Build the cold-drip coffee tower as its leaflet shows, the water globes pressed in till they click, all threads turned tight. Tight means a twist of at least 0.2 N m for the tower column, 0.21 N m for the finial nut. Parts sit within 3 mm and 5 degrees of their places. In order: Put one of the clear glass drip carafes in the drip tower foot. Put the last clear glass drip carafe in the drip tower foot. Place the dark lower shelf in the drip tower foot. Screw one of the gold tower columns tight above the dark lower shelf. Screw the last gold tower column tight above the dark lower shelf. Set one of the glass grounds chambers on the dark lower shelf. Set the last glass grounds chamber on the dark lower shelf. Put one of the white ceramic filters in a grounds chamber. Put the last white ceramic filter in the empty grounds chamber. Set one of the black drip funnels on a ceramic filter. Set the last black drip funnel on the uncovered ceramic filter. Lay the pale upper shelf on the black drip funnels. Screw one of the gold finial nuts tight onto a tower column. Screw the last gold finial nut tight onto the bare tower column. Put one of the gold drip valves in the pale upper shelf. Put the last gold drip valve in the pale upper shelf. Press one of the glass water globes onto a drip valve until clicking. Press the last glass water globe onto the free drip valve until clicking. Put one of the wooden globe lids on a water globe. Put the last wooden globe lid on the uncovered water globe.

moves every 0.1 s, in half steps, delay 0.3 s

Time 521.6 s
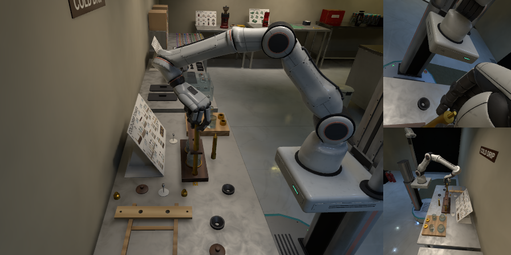C532 R509632472502600501583499445011t522549676i534582678m508580677r486561580l469559572e571538454

hold
hold
Rt501509497i499494498m500496498
Rt500501500i500499500m500499500
Rt500499500i500501500m500501500
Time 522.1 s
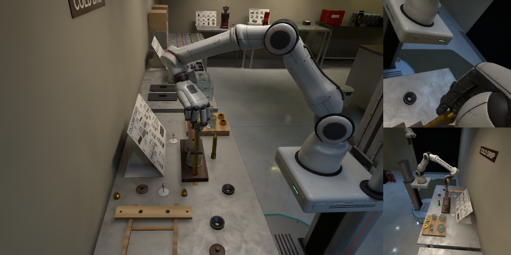C532 R509632472502600499564498423011t522549676i534582678m508580677r486561580l469559572e574537458

Rt500499500i500502500m500502500
Rt500498500i500502500m500503500
Rt500498500i500502500m500503500
Rt500496500i499504500m500504500
Rt500498500
Ri500503500m500504500r500499502l500499502
Rm500504500r500496505l501496504
R504498499501480502500t500497500i500504500m500506501r500497508l500498506
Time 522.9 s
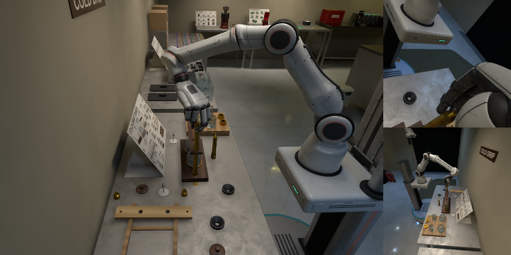C532 R509632472501600499564498423019t522545676i534586678m508584677r486561580l469559572e574537458

R502496501501440504500r500499505
R500496500502410501500t499497500i500503500r500500504l501499508
R499498498504398499500r500500503
R499498498504396499500l501498504
R501498498504398499500r500500503l500500502
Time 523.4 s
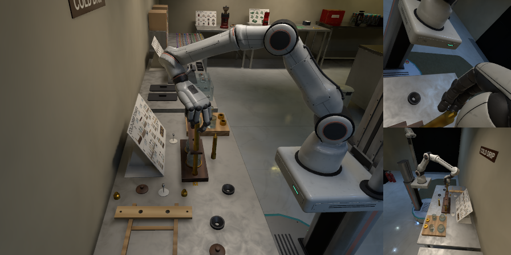C532 R509632472499600499578500438029t522541676i533592678m508591678r486557587l469557578e573537456

R501498498503396497500r500500503
R503498495503396497500r500500503
R503496495502398499500r500500503
R503496497502398499500l501500500
R503496497502398501500
